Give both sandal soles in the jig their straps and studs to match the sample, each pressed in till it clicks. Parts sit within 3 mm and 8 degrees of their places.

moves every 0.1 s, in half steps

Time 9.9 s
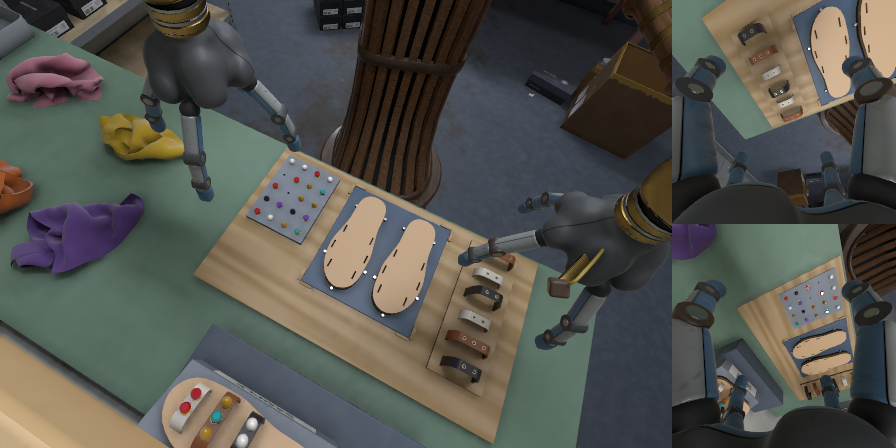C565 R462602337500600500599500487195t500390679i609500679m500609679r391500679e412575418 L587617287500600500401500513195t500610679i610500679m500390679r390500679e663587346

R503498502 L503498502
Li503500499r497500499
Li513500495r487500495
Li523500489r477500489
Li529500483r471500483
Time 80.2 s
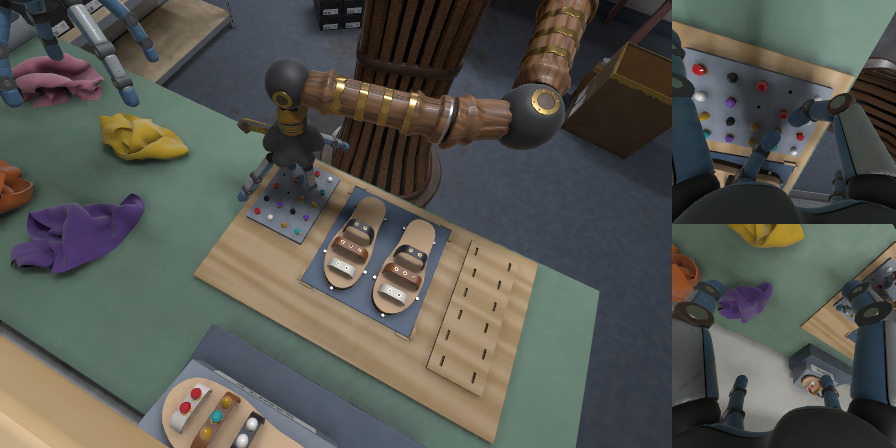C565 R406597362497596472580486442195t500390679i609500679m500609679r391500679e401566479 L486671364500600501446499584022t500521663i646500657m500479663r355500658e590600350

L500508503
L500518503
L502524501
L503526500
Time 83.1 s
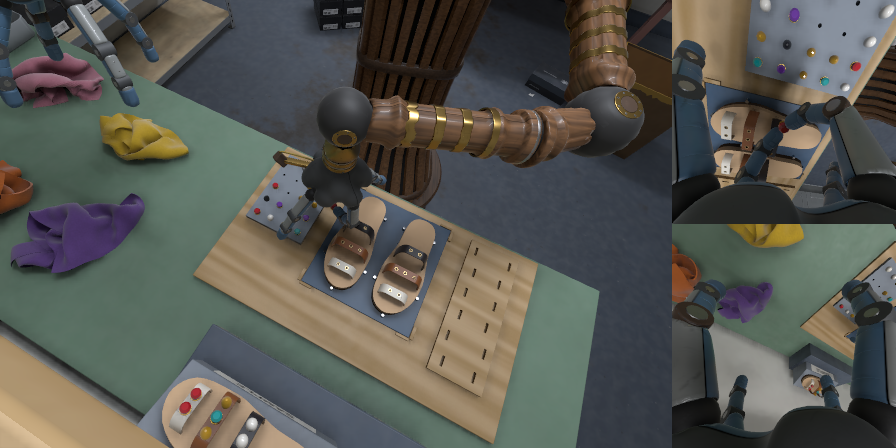C565 R406597362497596472580486442195t500390679i609500679m500609679r391500679e401566479 L510658332499600501446499584011t500516662i630500670m500484662r367500669e615593342

L566498420e543496494
L565498419e542494495
L565498419e537494496
L565498419e535494497
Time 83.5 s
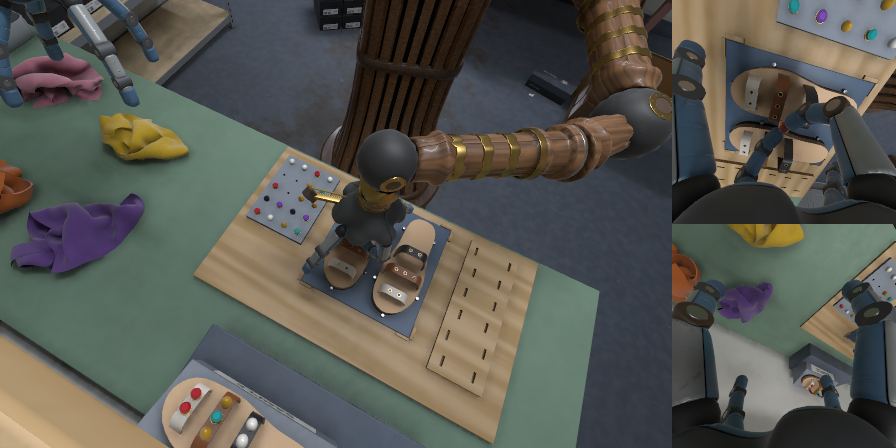C565 R406597362497596472580486442195t500390679i609500679m500609679r391500679e401566479 L524658313500600501447499585011t500516662i630500670m500484662r367500669e626592341

L565498419e530494498
L565498422e527492498
L560498428
L554498436
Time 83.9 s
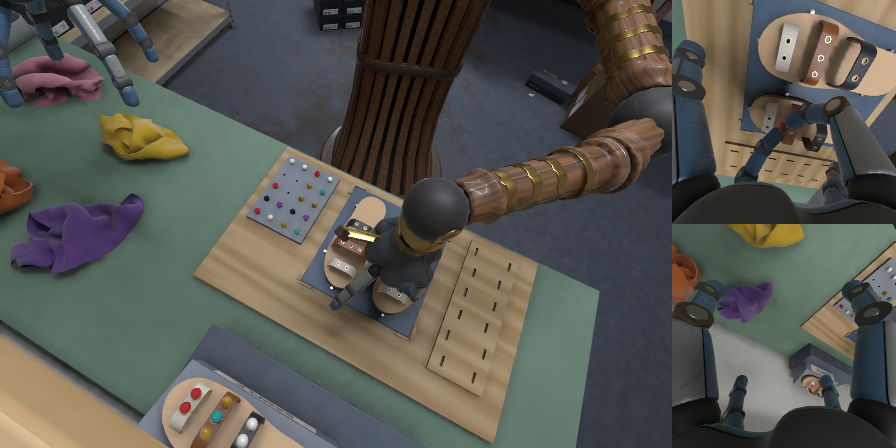C565 R406597362497596472580486442195t500390679i609500679m500609679r391500679e401566479 L538658295500600501446499584011t500516662i630500670m500484662r367500669e633590340

L539500454
L525504472
L513510487
L507512498
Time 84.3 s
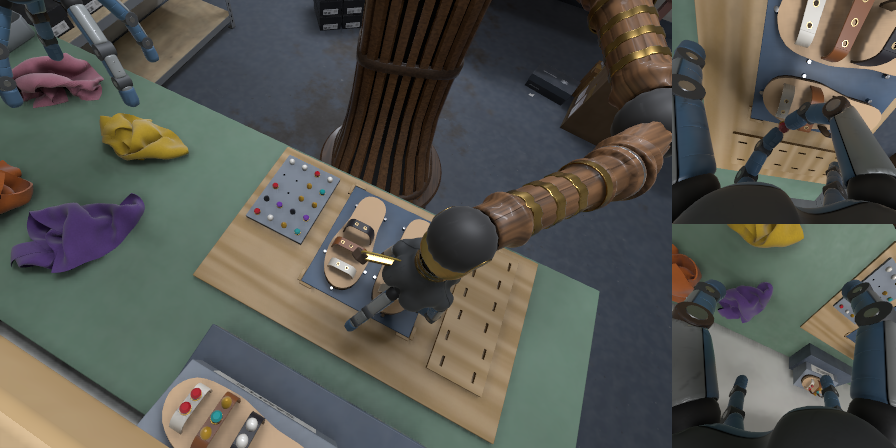C565 R406597362497596472580486442195t500390679i609500679m500609679r391500679e401566479 L544659288500600501446499584011t500516662i630500670m500484662r367500669e635591340

L503512502
L502510501
hold
L502500501
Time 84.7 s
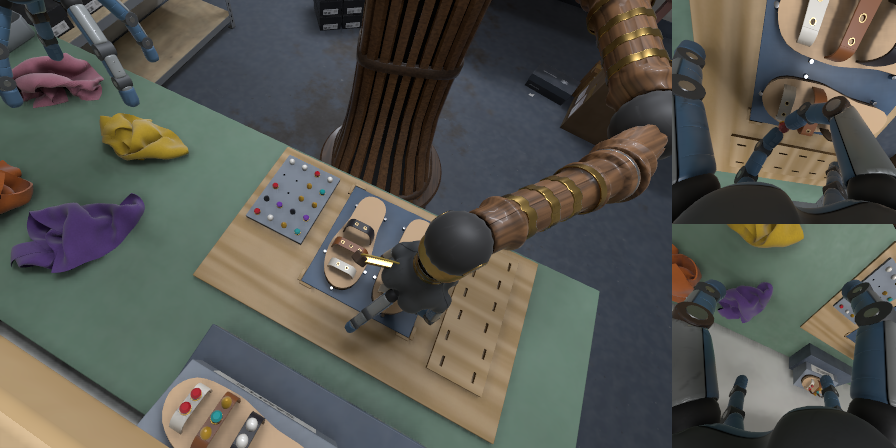C565 R406597362497596472580486442195t500390679i609500679m500609679r391500679e401566479 L544662287500600500446500584011t500516662i630500670m500484662r367500669e635592341

hold
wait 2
L503502502
L502506504
L500508503m500502500
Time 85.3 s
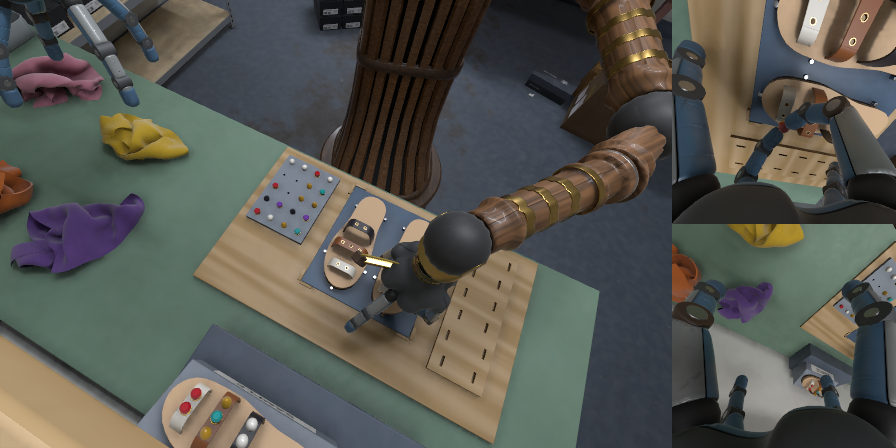C565 R406597362497596472580486442195t500390679i609500679m500609679r391500679e401566479 L544663288500600500446500584011t500516662i630500670m500484662r367500669e635593341

L502510501
L502510501e490502500
L502510501e494498501
L502508501t500498499m500503498e492504501
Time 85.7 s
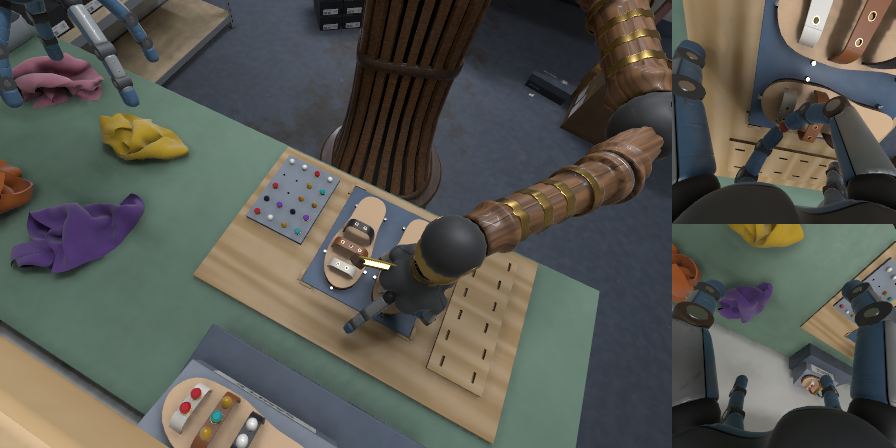C565 R406597362497596472580486442195t500390679i609500679m500609679r391500679e401566479 L544665287500600500446500584011t500515662i630500670m500484663r367500669e634593341

L503506502e492508501
L503508502e492506501
L502508501
L502506501
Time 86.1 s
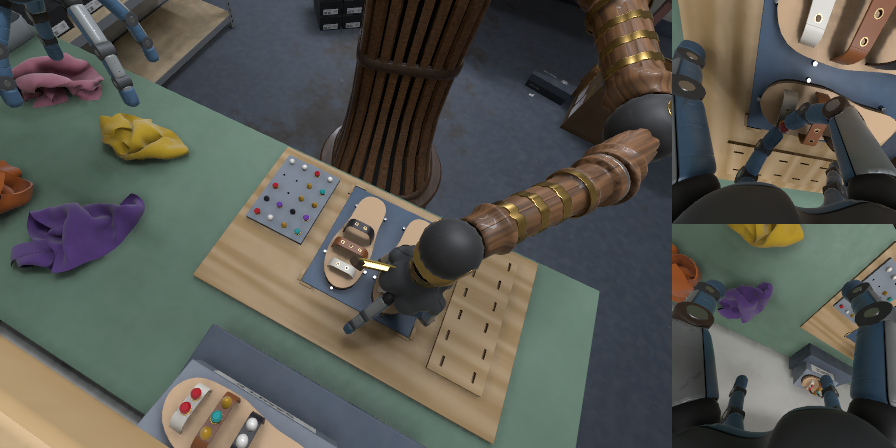C565 R406597362497596472580486442195t500390679i609500679m500609679r391500679e401566479 L544667287500600500446500584011t500515662i630500670m500484663r367500669e634594341

L503506502
L503506502
L502506501
L502506501
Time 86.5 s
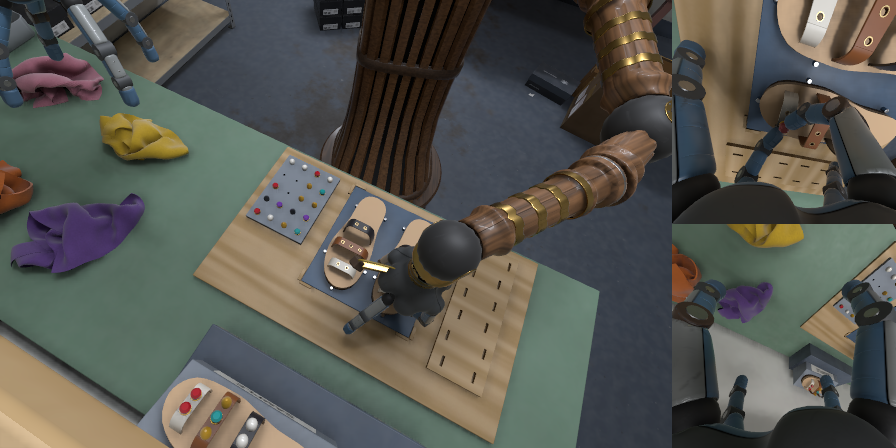C565 R406597362497596472580486442195t500390679i609500679m500609679r391500679e401566479 L544669287500600500446500584011t500515662i630500670m500485662r367500669e634595341

hold
hold
L502500501t500499500m500502499r498500498
L503498502t500499500m500501500r499500500
L503496502t500501500m500499500
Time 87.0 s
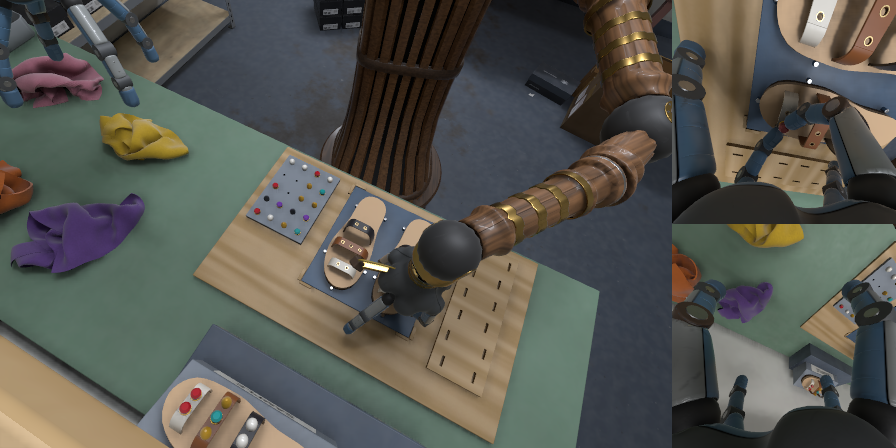C565 R406597362497596472580486442195t500390679i609500679m500609679r391500679e401566479 L544669287500600500446500584011t500515662i630500670m500484662r368500669e634595341

Lt500502500m500498500r498500499
L502488501
L502478501t500500499m500501500r501500501
L500464503t500503500i504500498m500497500r497500498
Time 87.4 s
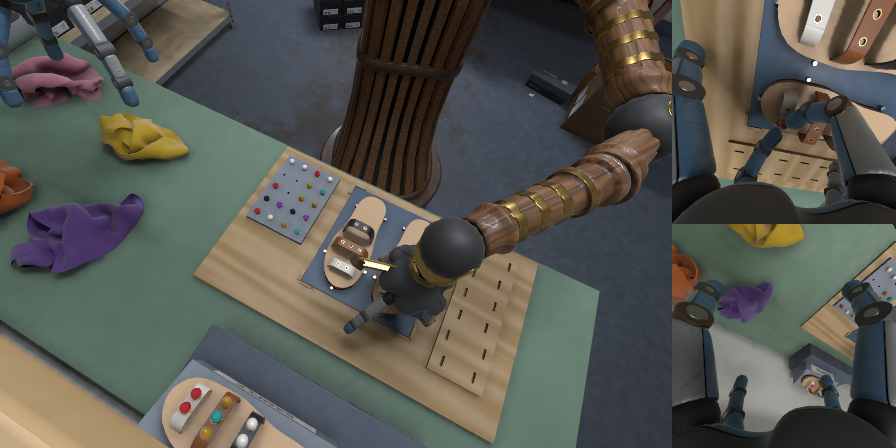C565 R406597362497596472580486442195t500390679i609500679m500609679r391500679e401566479 L544666287500600500446500584014t500517662i630500670m500483662r367500669e634594341

L502456504i510500493r492500494
L501456506t500503501i512500491e495476496
L497464510500502500500t500502501i510500492r494500495e493478497
L488478528500506500500i507500494r495500495e491490498
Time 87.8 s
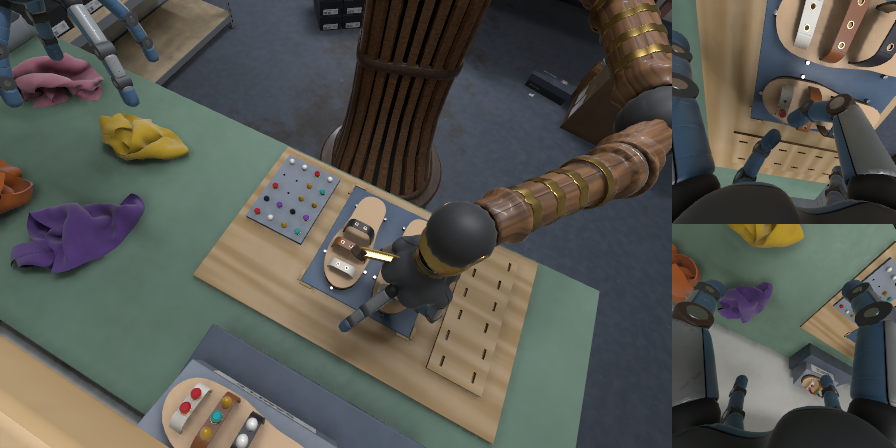C565 R406597362497596472580486442195t500390679i609500679m500609679r391500679e401566479 L543657289500600500447500585020t500520663i642500661m500480662r360500663e635590340

L477492548502510501500i505500496r495500496e490502500
L466498568500514500500e489508501
L459498580500516500500r497500497e482508501
L456500587501516498500r495500496e476508501
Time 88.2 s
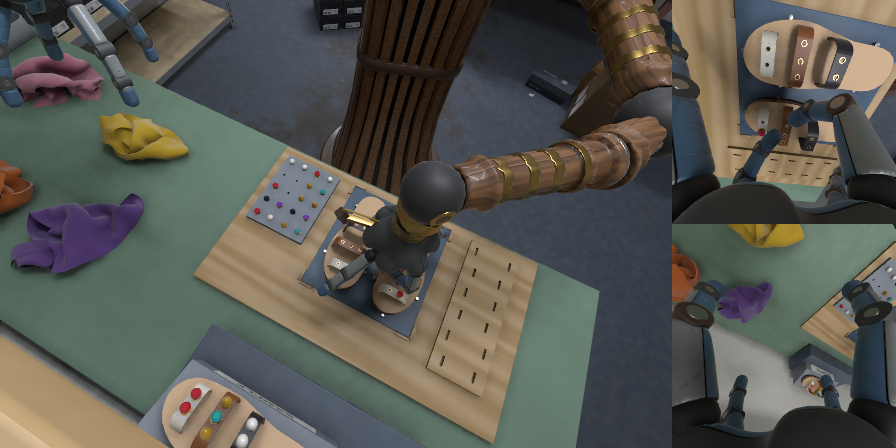C565 R406597362497596472580486442195t500390679i609500679m500609679r391500679e401566479 L535657304500600500457500590021t500521663i646500658m500480662r359500662e634590340

L453500591503518500500r495500496e473508502
L452498589502518501500r497500497e466508501
L452498589502518501500r496500497e463504501
L454498589502518501500
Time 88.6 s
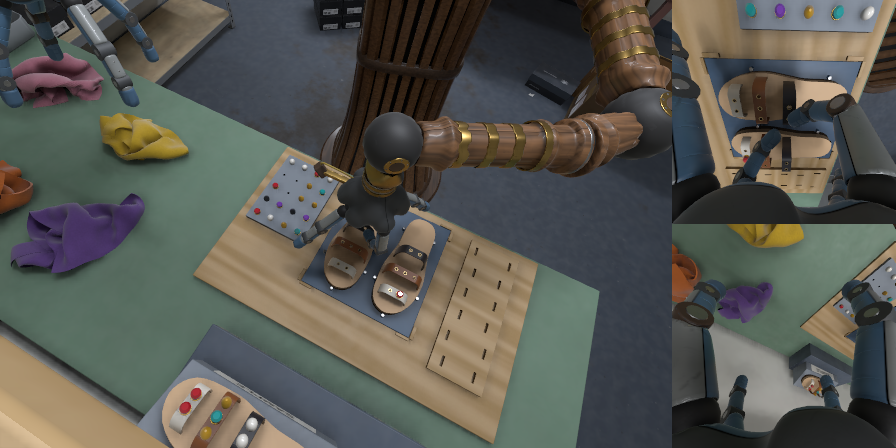C565 R406597362497596472580486442195t500390679i609500679m500609679r391500679e401566479 L525657322500600500468500595021t500521663i646500658m500480662r356500659e628591340

L454498589500518500500
L453498591500516500500
L453498591503516500500e447504506
L454498589503518500500e448502507
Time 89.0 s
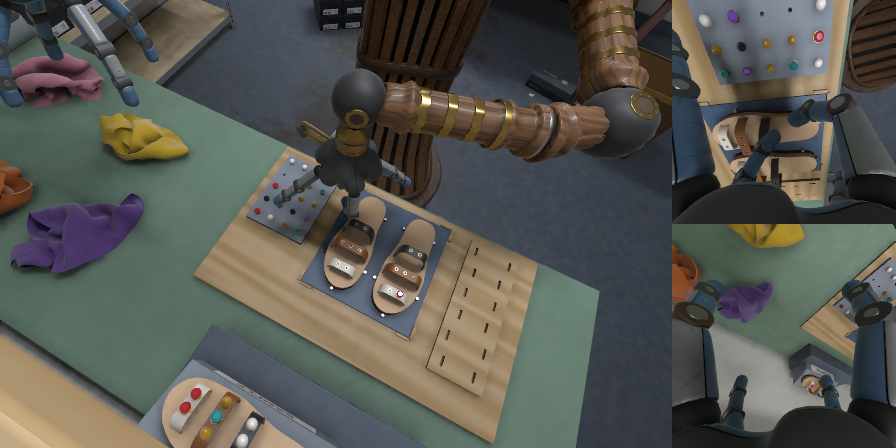C565 R406597362497596472580486442195t500390679i609500679m500609679r391500679e401566479 L513657344500600500483500598021t500521663i646500658m500480662r354500658e619593341

L454500589500518500500e444502509
L454502589500518500500e443504511
L457504583502516501500e442504512
L464512571502514501500
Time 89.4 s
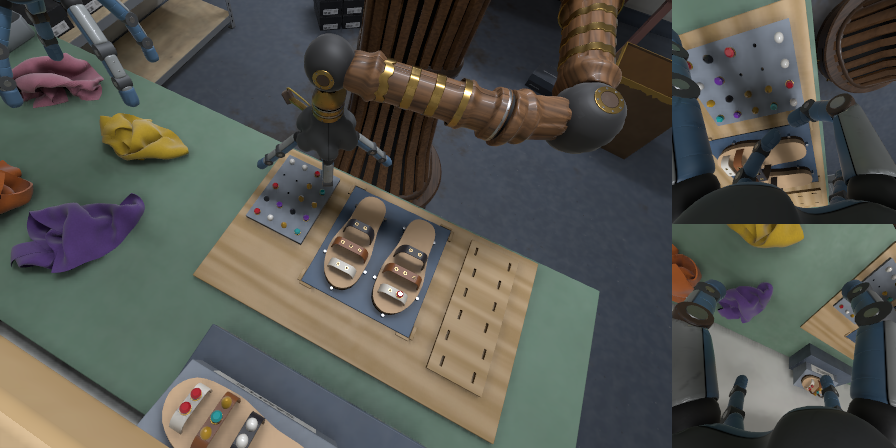C565 R406597362497596472580486442195t500390679i609500679m500609679r391500679e401566479 L503658363500600500496500600021t500521663i646500658m500480662r354500658e606593344

L473524556502512501500
L485536534
L495544516500502500500
L499542507
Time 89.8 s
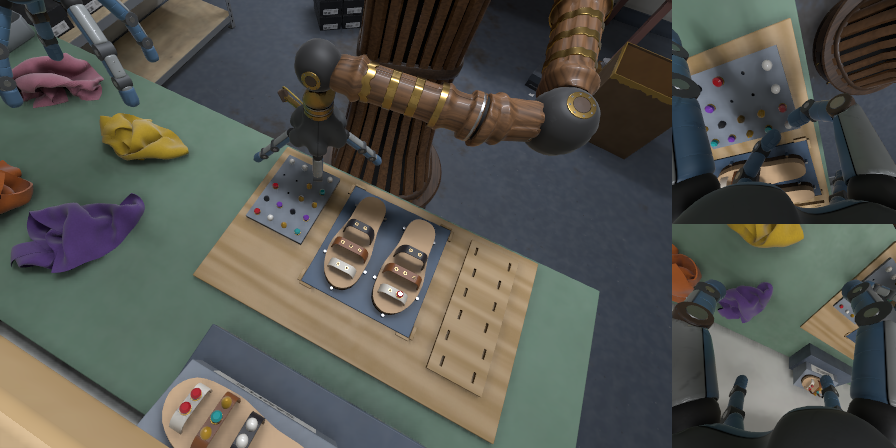C565 R406597362497596472580486442195t500390679i609500679m500609679r391500679e401566479 L499667369501600500500500600021t500521663i646500658m500480662r354500658e601598346

L500534503e499516504
L502520501e500508503
L502508501e499504502
hold
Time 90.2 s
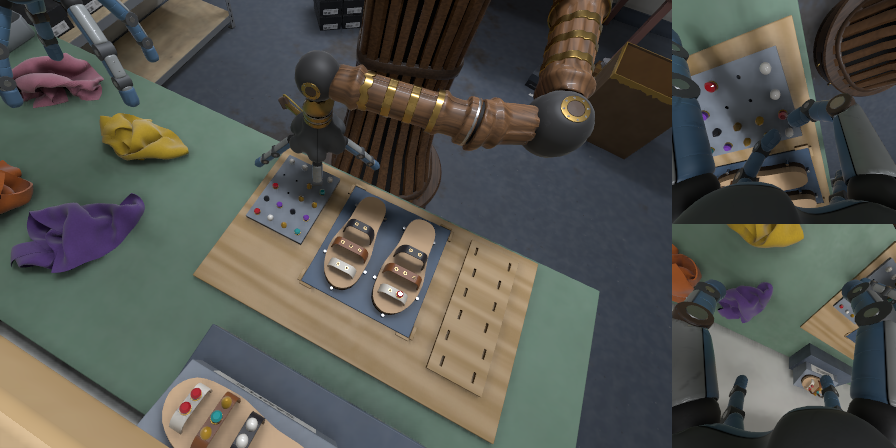C565 R406597362497596472580486442195t500390679i609500679m500609679r391500679e401566479 L499671369501600500500500600021t500521663i646500658m500480662r354500658e601600347

hold
hold
hold
L502508501
L502520501
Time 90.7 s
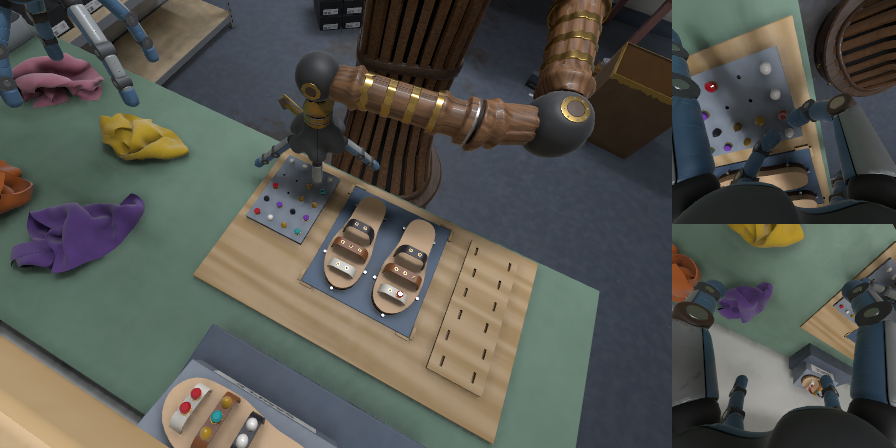C565 R406597362497596472580486442195t500390679i609500679m500609679r391500679e401566479 L499671369500600500500500600021t500521663i646500658m500480662r354500658e601600347

L502526501
L500526500
L502524501
L502518501t500497500m500502501
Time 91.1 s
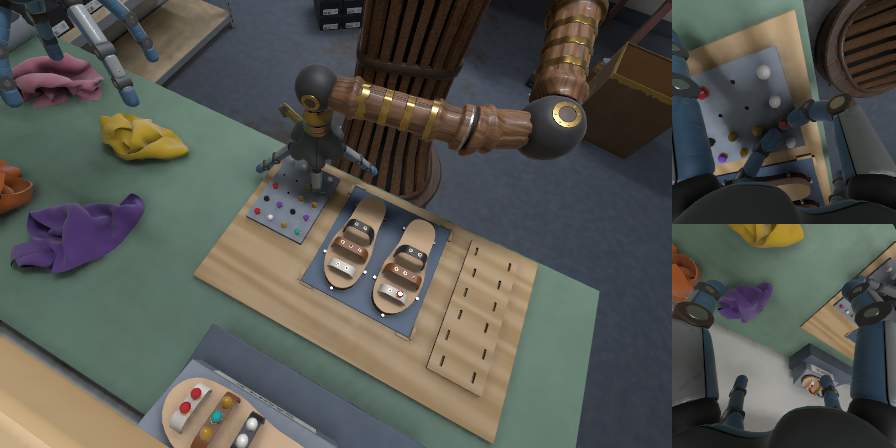C565 R406597362497596472580486442195t500390679i609500679m500609679r391500679e401566479 L499678369501600501500499600021t500521663i646500658m500480662r354500658e601604348

L502508501t500495500m500504501
L503502502t500495500m500505500
L503502502t500495500m500505500
Lt500498500m500502500
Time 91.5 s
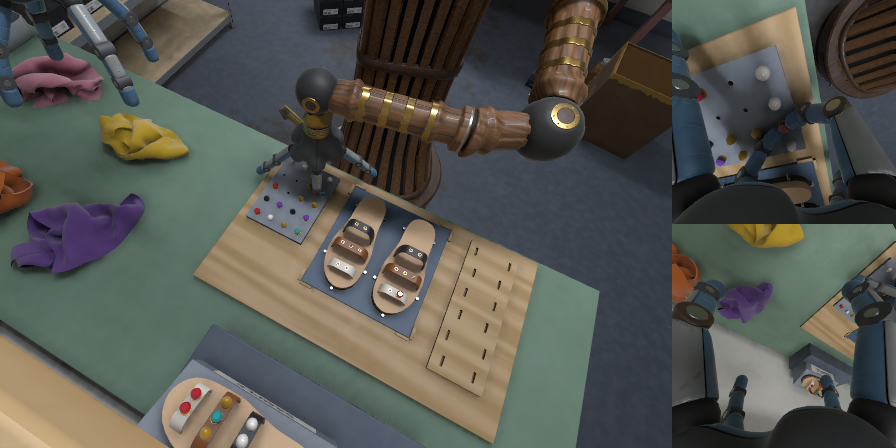C565 R406597362497596472580486442195t500390679i609500679m500609679r391500679e401566479 L499679369500600500500500600011t500515663i646500658m500484663r354500658e601605348

Lt500500499i499500501m500501499r501500501
Li498500502r503500503
Lr504500503
Li498500502r504500503
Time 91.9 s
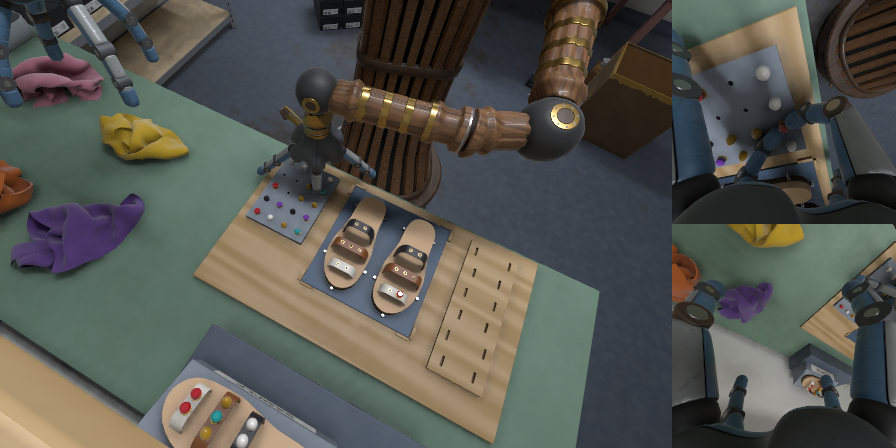C565 R406597362497596472580486442195t500390679i609500679m500609679r391500679e401566479 L499679368500600500500500600012t500516662i644500659m500484662r358500661e601605348

L502498504t500499500r503500502
L502490504i497500503m500502499r504500504
L503476502i496500504r506500504e498484496
L503454500t500498499i495500504r508500506e498472493
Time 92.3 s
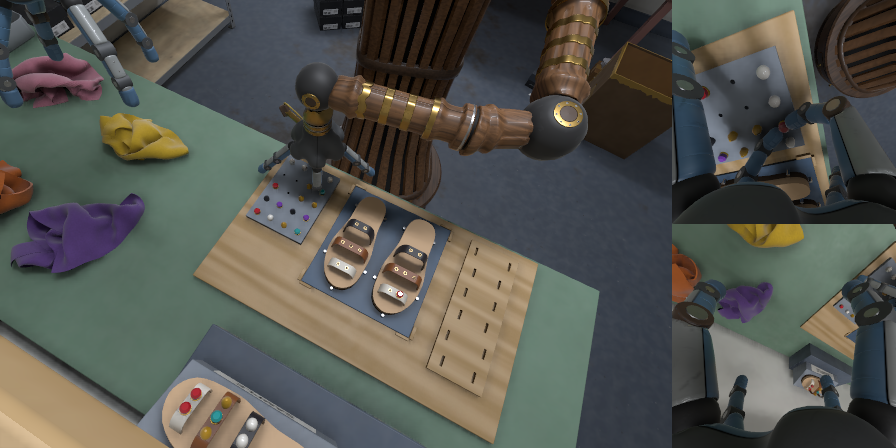C565 R406597362497596472580486442195t500390679i609500679m500609679r391500679e401566479 L499675369500600500500500600012t500516663i641500662m500484662r363500665e601603347

L502438497i496500503r502500502e498468493
L509432489e505466491
L516432474500498500500r494500495e514464488
L529438451502496501500i502500498m500503499
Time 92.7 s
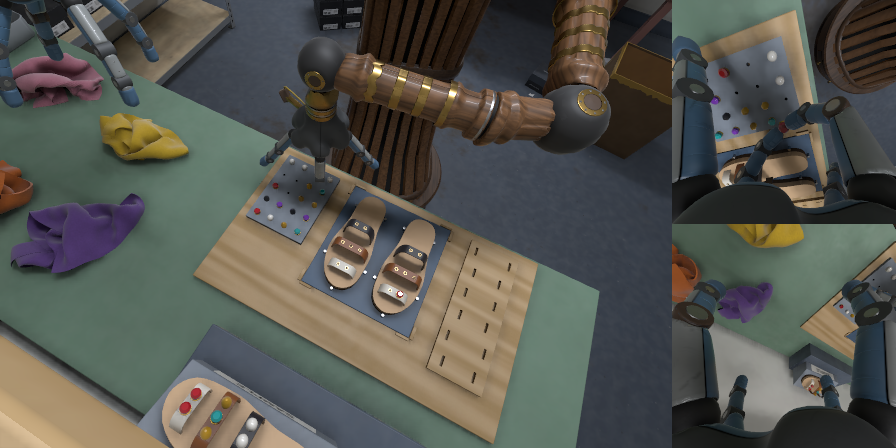C565 R406597362497596472580486442195t500390679i609500679m500609679r391500679e401566479 L501661364500600500499500600011t500515662i634500668m500484662r367500668e603595345

L541448430500494500500
L547470415500494500500
L551488408501492498500e547488489
L553496404501492498500e546488491
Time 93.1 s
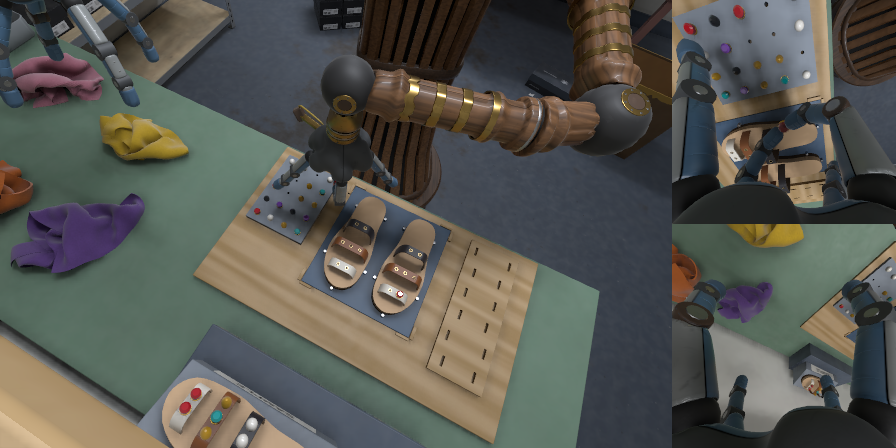C565 R406597362497596472580486442195t500390679i609500679m500609679r391500679e401566479 L511655345500600501494499600011t500515662i631500670m500485663r369500670e614592342

L552496403498492499500e543494494
L551498405497492500500e539496496
L552500406498492499500e538496497
L552500406498492499500e532494498
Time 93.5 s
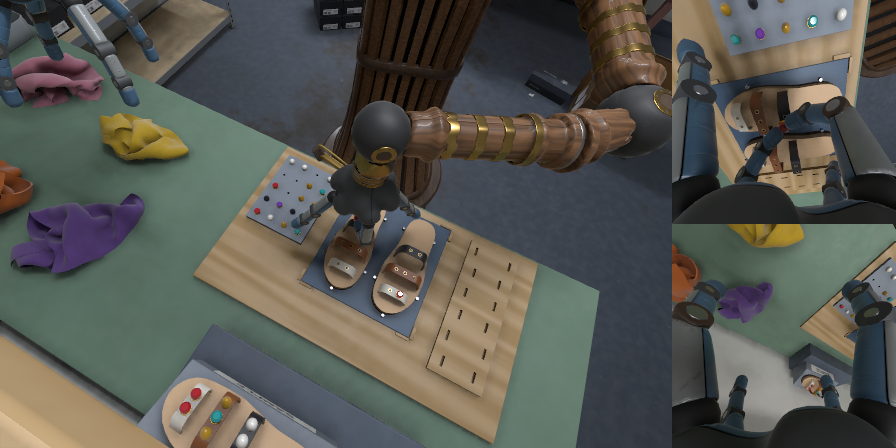C565 R406597362497596472580486442195t500390679i609500679m500609679r391500679e401566479 L523656323500600501488499599011t500515662i631500670m500485663r369500670e625590340

L553498404499492502500e525496497
L553496404499492502500e520496498
L552498406498492499500e516490500
L547500412498492499500e506490499
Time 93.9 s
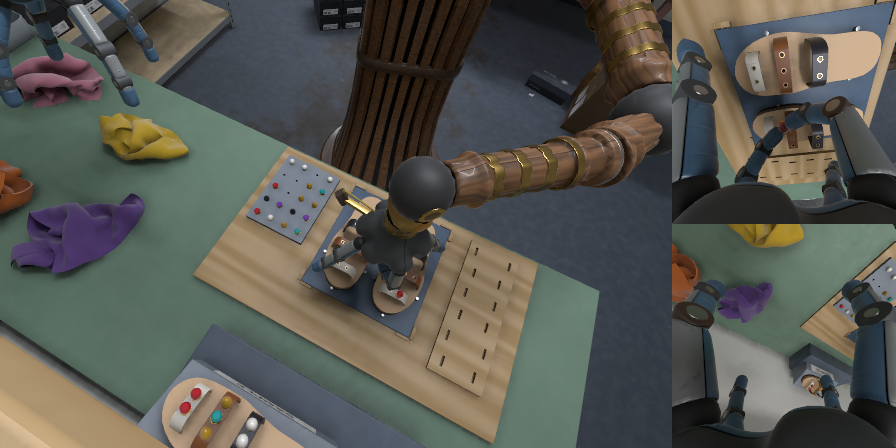C565 R406597362497596472580486442195t500390679i609500679m500609679r391500679e401566479 L534656301500600502482499598011t500515662i631500670m500485663r369500670e630589340

L543500424497494500500e501494498
L531504445497496500500
L521508468497496500500
L511516486
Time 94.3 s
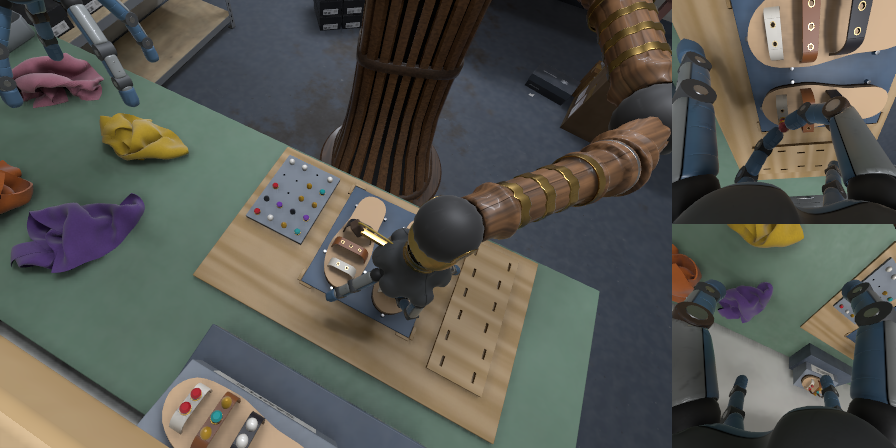C565 R406597362497596472580486442195t500390679i609500679m500609679r391500679e401566479 L539657290500600501478499598011t500515662i631500670m500485663r369500670e632588340

L505520497
L502520501
L500514503
L500508503
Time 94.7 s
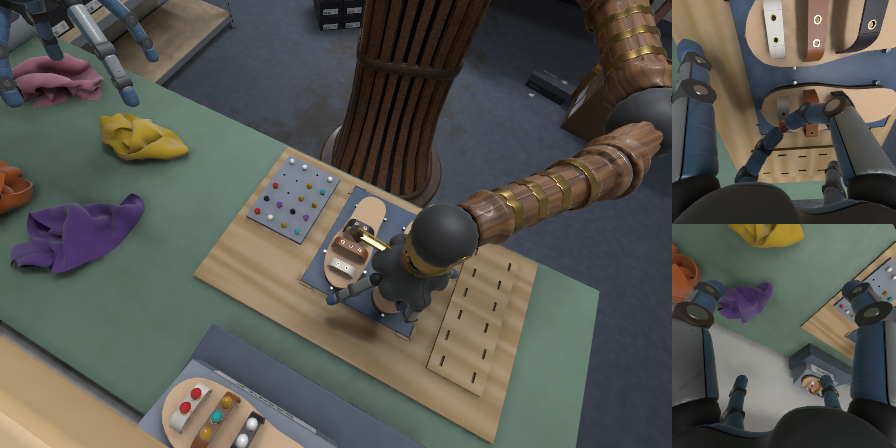C565 R406597362497596472580486442195t500390679i609500679m500609679r391500679e401566479 L539661290500600501478499598011t500515662i631500670m500485663r369500670e632591340

L503504502
L503500502
hold
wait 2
L502502501
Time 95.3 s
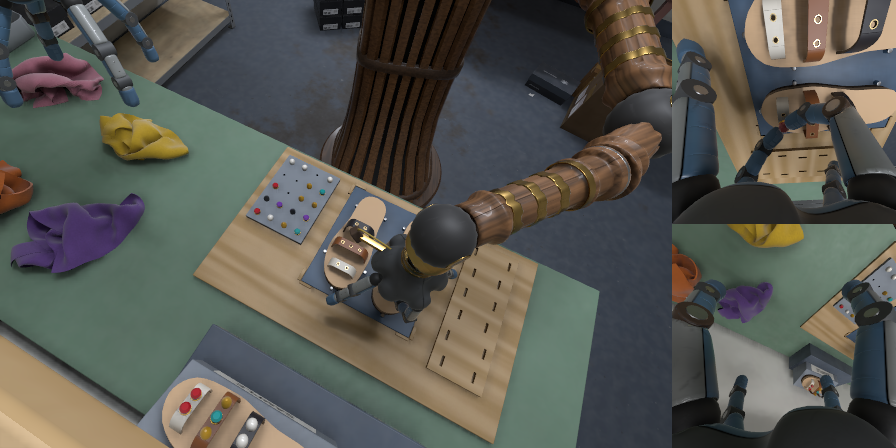C565 R406597362497596472580486442195t500390679i609500679m500609679r391500679e401566479 L540662290500600500479500598011t500515662i631500670m500485663r369500670e632591340

L502506501
L502508501
L502508501
L503510502
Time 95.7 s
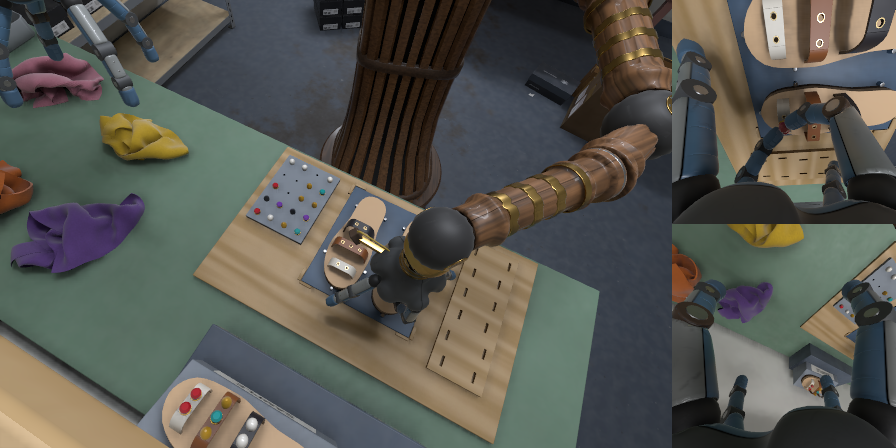C565 R406597362497596472580486442195t500390679i609500679m500609679r391500679e401566479 L539664290500600500479500598011t500515662i631500670m500485663r369500670e631592341

L503510502
L502508501
L502508501
L503508502
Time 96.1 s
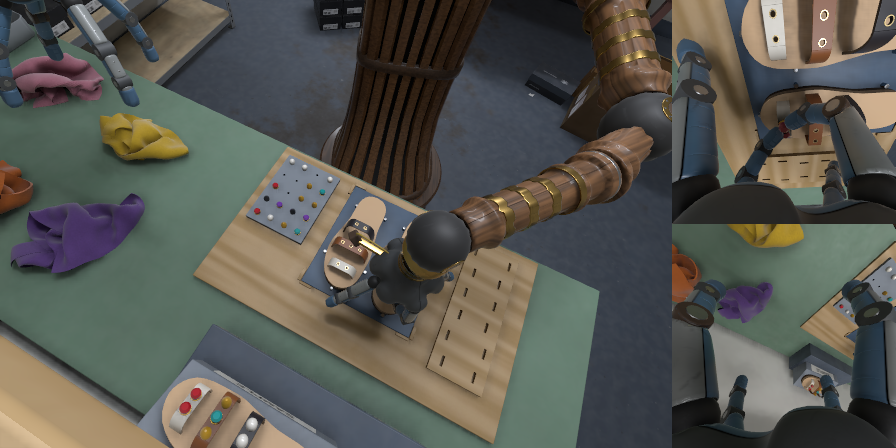C565 R406597362497596472580486442195t500390679i609500679m500609679r391500679e401566479 L539666290500600500479500598011t500515662i631500670m500485663r369500670e631594341

L503508502
L502506501
L502506501e490498500
L503506502
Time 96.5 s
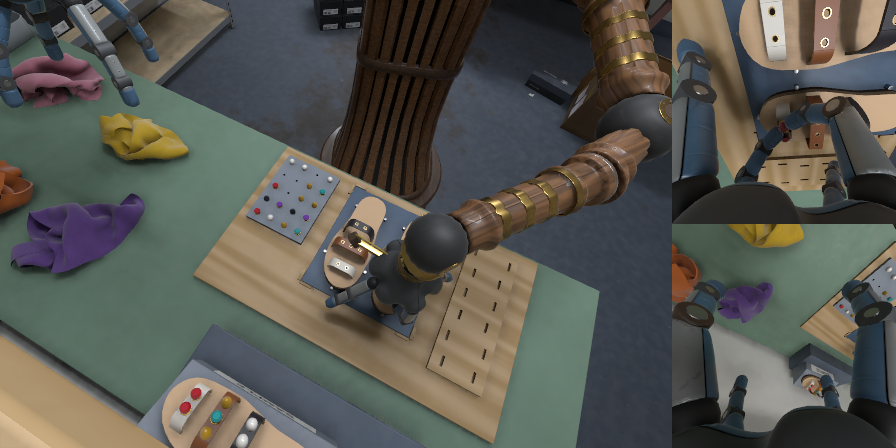C565 R406597362497596472580486442195t500390679i609500679m500609679r391500679e401566479 L539668290500600500479500598011t500515662i631500670m500485663r369500670e631594341

L503506502
L503506502
hold
hold
L503500502t500499500i503500498m500501499r497500498
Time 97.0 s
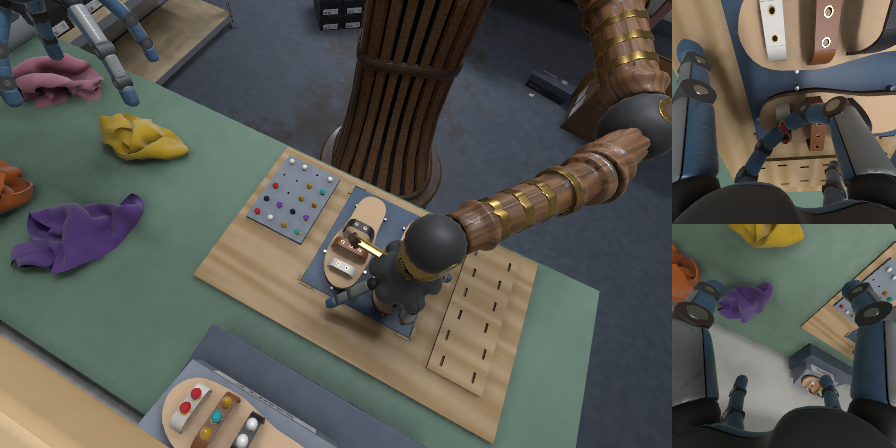C565 R406597362497596472580486442195t500390679i609500679m500609679r391500679e401566479 L539669290500600500478500598011t500515662i631500670m500485662r369500670e631594341

L503498502t500499500i501500500m500501500r499500500
Lt500501500m500499500
L503496502t500502500m500498500
L503492502t500503500i499500501m500498500r501500501
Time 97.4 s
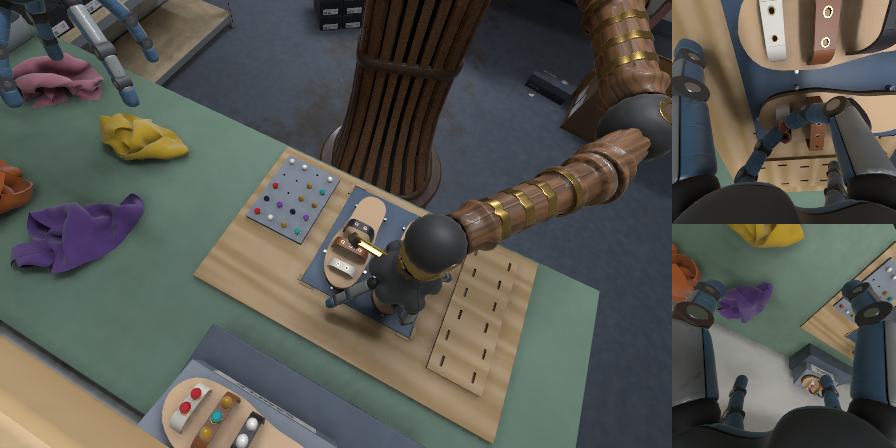C565 R406597362497596472580486442195t500390679i609500679m500609679r391500679e401566479 L539669290500600500478499598013t500516663i631500669m500484663r369500670e631594341

L502484501t500500499i500500501m500501500r500500501
L502474501t500503500m500497500
L500470503i505500497r496500497
L498476506i511500492r488500491
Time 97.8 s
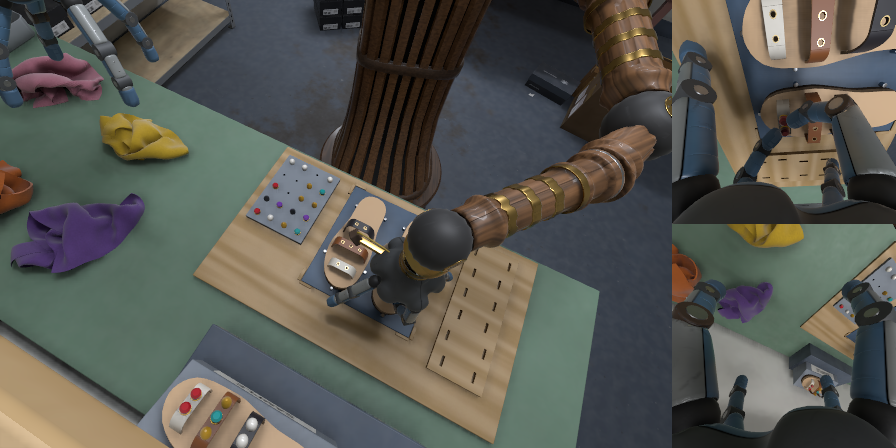C565 R406597362497596472580486442195t500390679i609500679m500609679r391500679e401566479 L539664290500600500478500598018t500519662i630500670m500481662r373500672e631592341

L494486511i509500493r489500492
L480494525500498500500t500501500i510500492r486500489
L465498541500494500500i507500494m500499500e474498500
L449498557500492500500i506500495e464496500
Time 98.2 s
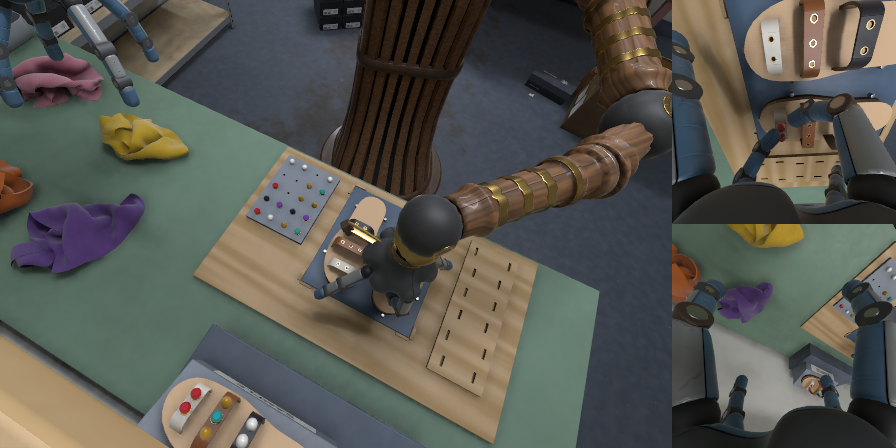C565 R406597362497596472580486442195t500390679i609500679m500609679r391500679e401566479 L535663295500600500476500597021t500521663i643500660m500480662r359500662e629592341

L438496568500492500500r495500495
L430498575500492500500i502500498
L429500576500490500500r498500498
L430498578500490500500r497500497e443504508
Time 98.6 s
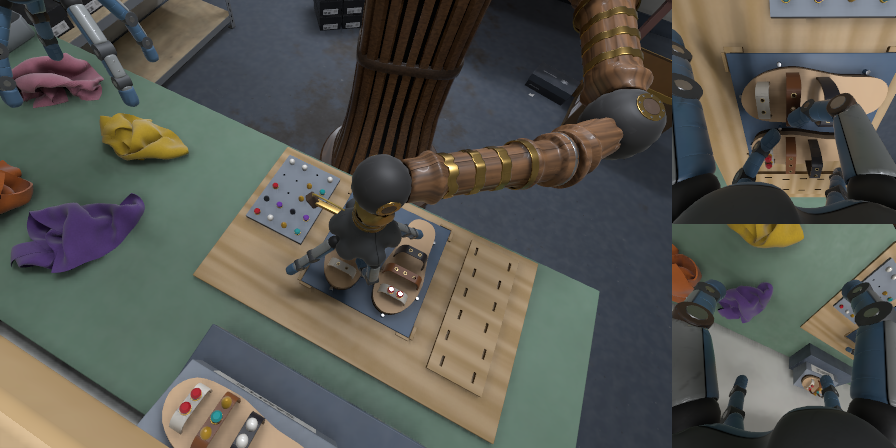C565 R406597362497596472580486442195t500390679i609500679m500609679r391500679e401566479 L519663311500600500469500595022t500521663i644500659m500479662r358500661e619593341

L430498578502492501500i503500497r497500497e440498508
L429498576502492501500r495500496
L429498576500490500500
L430498578499490502500
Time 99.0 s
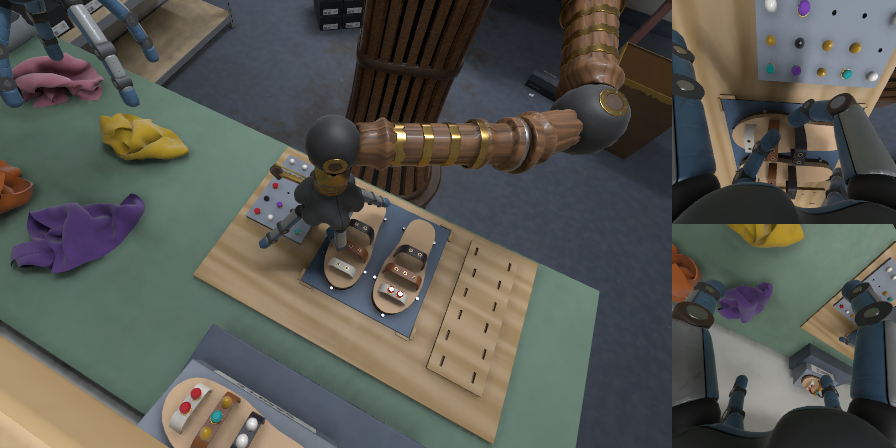C565 R406597362497596472580486442195t500390679i609500679m500609679r391500679e401566479 L503663327501600500462500593022t500521663i644500660m500479662r357500660e606593344

L430498578500492503500e434504519
L430498578502492501500e428500522
L429498576500492500500e425500527
L430498575499492502500e425502530
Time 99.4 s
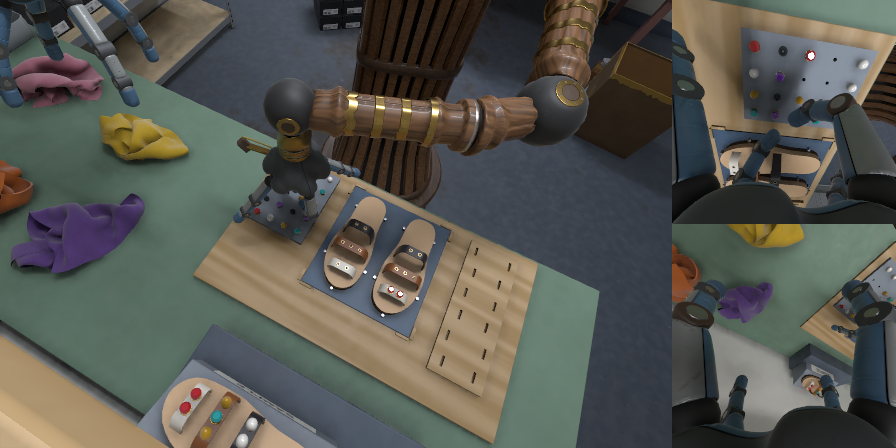C565 R406597362497596472580486442195t500390679i609500679m500609679r391500679e401566479 L487663344500600500456500590022t500521663i644500660m500479662r355500659e591594348

L435500571499492502500e432500530
L446504562502492501500
L460510547502494501500
L476518530499496502500
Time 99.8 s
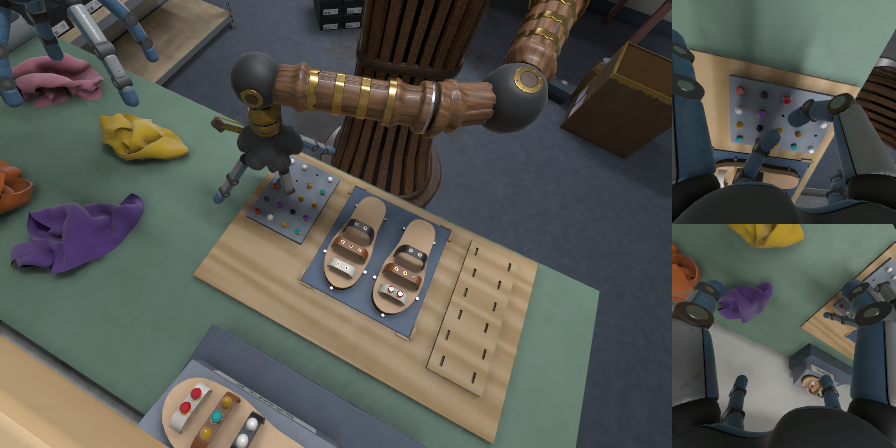C565 R405597362497596472580486442195t500390679i609500679m500609679r391500679e401566479 L474664358501600501451499587022t500521663i644500660m500479662r355500659e579594354

L490526515
L498528506
L502524501
L502514501
